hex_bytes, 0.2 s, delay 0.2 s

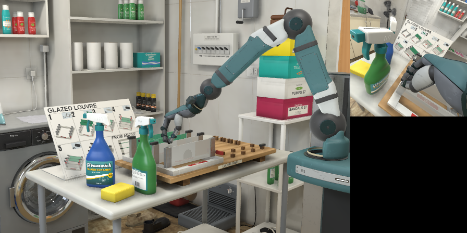R -22 344 1543, -26 94 -23, -75 -5 66, 9, tips 15 35 124, 21 59 125, 4 59 125. Base. Camera 520, 0 17 99, 100 -1 0

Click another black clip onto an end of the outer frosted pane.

7F981D84780980981FFFF800800800800800800800800800800800800
